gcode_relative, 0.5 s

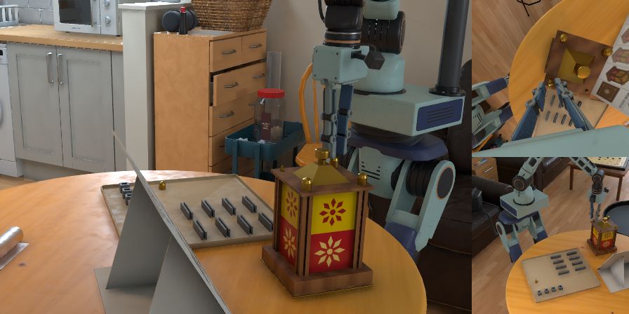R 467 238 231, 0 0 -100, 99 15 0, 25. Base. Camera 1332 952 535, -63 -72 -29, -76 65 2

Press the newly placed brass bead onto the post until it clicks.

G91 G1 X0.0 Y0.2 Z-15.1
